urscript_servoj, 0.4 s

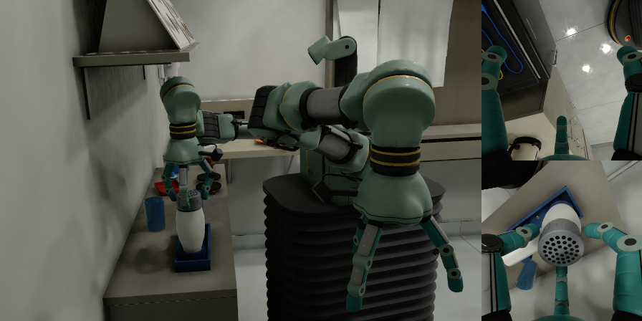R joints 96 -9 -63 70 -163 158 174, 473 107 171, 0 0 -100, 96 28 0, 66, tips 0 -41 146, 36 21 146, -35 20 146. L joints 118 20 73 83 21 123 118, 268 637 222, 0 0 -100, 0 -100 0, 142, tips 0 82 147, 71 -41 147, -71 -41 147. Torso joints 212. Base. Camera 579 1129 545, -22 -94 -27, -97 24 -4
servoj([1.6746, -0.1510, -1.0988, 1.2245, -2.8370, 2.7643, 3.0400]) # right
rq_move(137) # right
set_thumb([0.000, -0.041, 0.146]) # right
set_index([0.036, 0.021, 0.146]) # right
set_middle([-0.035, 0.020, 0.146]) # right
servoj([2.0676, 0.3505, 1.2669, 1.4528, 0.3748, 2.1487, 2.0553]) # left
rq_move(0) # left
set_thumb([0.000, 0.082, 0.147]) # left
set_index([0.071, -0.041, 0.147]) # left
set_middle([-0.071, -0.041, 0.147]) # left
set_torso([0.212])
set_base([0.000, 0.000, 0.0000])

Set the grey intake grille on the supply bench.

servoj([1.6708, -0.1505, -1.0995, 1.2356, -2.8373, 2.7671, 3.0385]) # right
rq_move(157) # right
set_thumb([0.000, -0.035, 0.146]) # right
set_index([0.030, 0.018, 0.147]) # right
set_middle([-0.029, 0.017, 0.146]) # right
set_base([0.000, 0.000, 0.0003])
